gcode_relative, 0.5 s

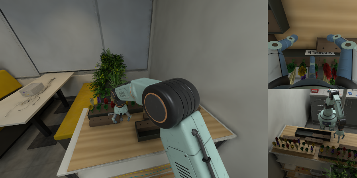R 523 194 109, 11 -1 -99, 51 86 5, 90, tips 0 -54 146, 46 26 146, -46 26 146. Base. Camera 60 192 660, 83 -16 -54, -19 -98 0

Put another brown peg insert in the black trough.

G91 G1 X34.6 Y107.6 Z-2.2 A-0.1 B5.2 C-0.1 S90.4
